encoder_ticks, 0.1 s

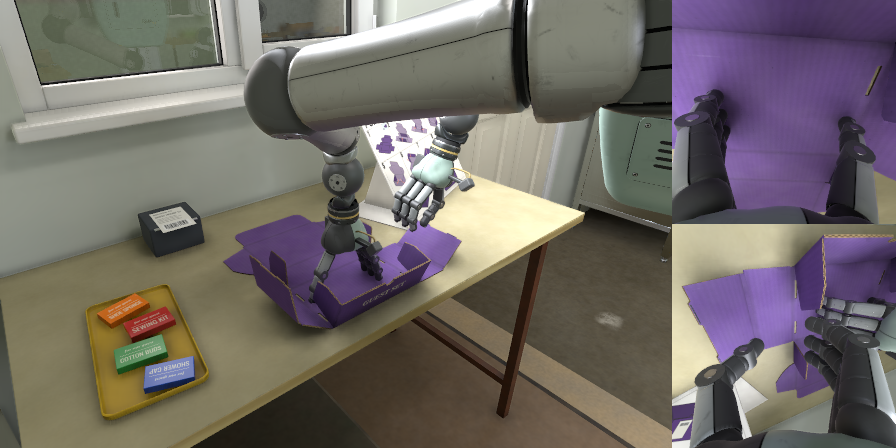R joints 81 49 -104 114 -52 -12 69, 481 -134 103, 15 32 -93, 15 93 35, 47, tips 0 -33 145, 23 32 146, 0 31 147, -23 32 146. L joints 79 12 -109 76 -66 -6 53, 530 51 17, 0 0 -100, 20 98 0, 126, tips 0 75 145, 23 -74 147, 0 -74 146, -23 -74 146. Torso joints 768. Base. Camera 35 621 544, 59 -66 -46, -75 -66 -2
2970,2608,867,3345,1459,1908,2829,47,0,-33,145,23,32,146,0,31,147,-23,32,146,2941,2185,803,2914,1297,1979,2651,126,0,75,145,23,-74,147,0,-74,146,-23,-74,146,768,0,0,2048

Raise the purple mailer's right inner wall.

2964,2659,875,3358,1488,1936,2786,44,0,-30,145,23,31,146,0,29,147,-23,30,146,2932,2173,794,2899,1301,1973,2648,117,0,68,148,23,-71,148,0,-73,147,-23,-73,147,767,0,0,2048
